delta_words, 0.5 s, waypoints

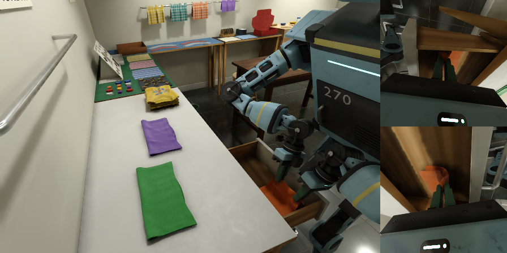R 313 608 509, -27 93 -25, 89 34 32, 6. L 346 607 422, -36 93 4, -89 -33 -32, 6. Base. Camera 1349, -3 56 83, 100 5 0

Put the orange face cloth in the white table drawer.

R right 6 down 12 away 2 tipaway 2 tipright 5 close 2 L right 8 down 12 away 2 tipaway 2 tipright 5 close 2
